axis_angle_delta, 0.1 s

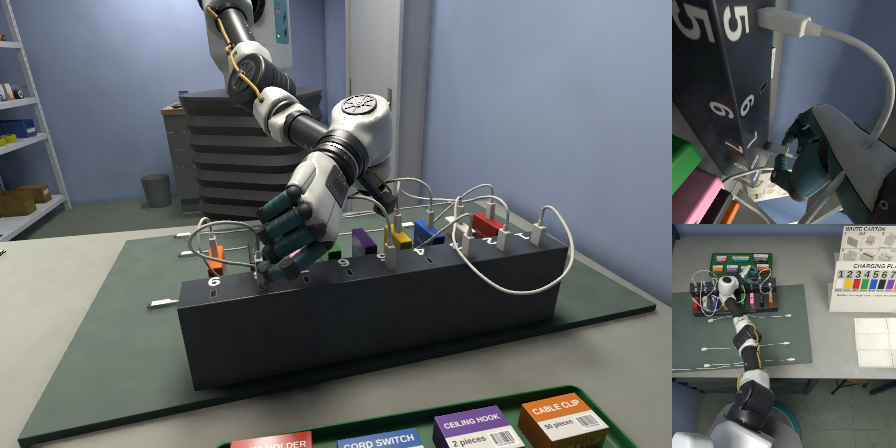R 334 -770 150, -74 -45 -50, 54 -84 -4, 4, tips 19 33 107, 19 59 109, 7 45 63, -10 43 56, -22 42 51. Base. Camera 519 -1096 347, -25 89 -39, 96 27 -2

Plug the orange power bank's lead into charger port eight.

position: -0.1 0.1 -0.1; rotation: 0.43 0.87 -0.26 0.1; gripper: 0.0; thumb: 0.2 2.5 -1.7; index: 0.5 -2.3 -1.7; middle: 0.0 0.0 0.0; ring: 0.0 -0.1 -0.1; little: 0.0 0.0 0.0
base: 0.0 0.0 0.0
